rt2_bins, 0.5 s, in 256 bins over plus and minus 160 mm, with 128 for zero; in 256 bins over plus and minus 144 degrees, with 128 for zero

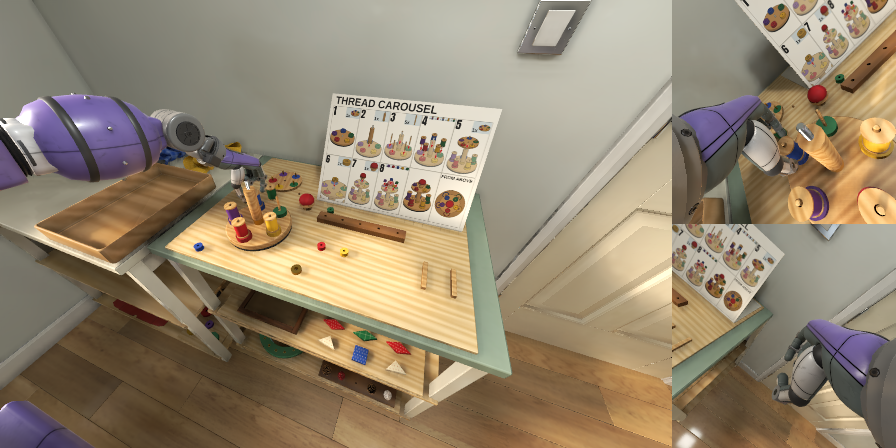R 534 -345 231, 0 0 -100, 99 17 0, 12, tips 17 28 106, 18 66 108, 6 43 74, -10 40 66. L 587 405 82, 0 0 -100, -97 26 0, 26, tips 15 -18 124, 16 -75 126, 6 -43 74, -10 -41 66. Base. Head 20 43. Camera 190 28 436, 69 24 -68, 33 -94 0

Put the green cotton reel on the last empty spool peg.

0 128 128 128 128 128 128 222 128 128 128 128 128 128 128 128 128 128 128 128 128 128 158 128 128 128 187 128 128 128 128 128 128 128 128 128 128 128 128 128 128 128 128 128
